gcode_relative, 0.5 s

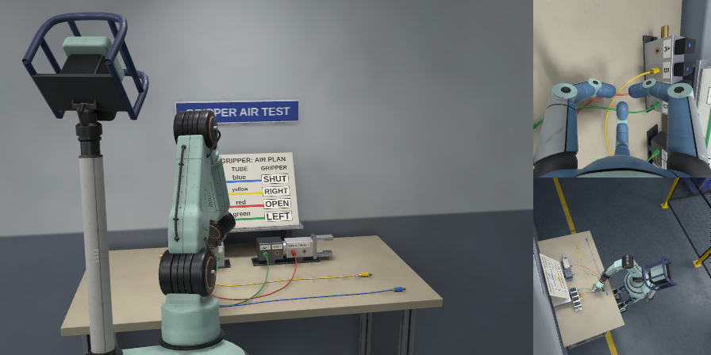R 414 -46 90, 62 28 -73, 71 -61 36, 22, tips 0 -19 133, 16 9 132, -17 10 132. Base. Camera -1301 69 804, 95 -20 -24, -21 -98 0

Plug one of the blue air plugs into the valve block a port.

G91 G1 X-98.0 Y-11.2 Z-2.5 A-0.2 B0.4 C28.3 S22.6
